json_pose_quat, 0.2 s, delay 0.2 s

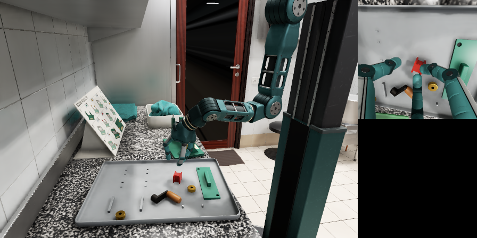R 451 18 924, 15 -5 -99, -81 56 -15, 30, tips 0 -42 153, 12 7 152, -12 7 153. Base. Camera 590 752 1358, -17 -93 -33, -98 18 1
{"arm": {"position": [0.451, 0.018, 0.924], "rotation": [0.055, -0.466, 0.881, -0.058], "gripper": 0.030, "thumb": [0.000, -0.042, 0.153], "index": [0.012, 0.007, 0.152], "middle": [-0.012, 0.007, 0.153]}, "base": [0.000, 0.000, 0.000]}

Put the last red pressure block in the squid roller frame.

{"arm": {"position": [0.442, 0.041, 0.926], "rotation": [0.004, -0.537, 0.844, -0.005], "middle": [-0.012, 0.006, 0.153]}}
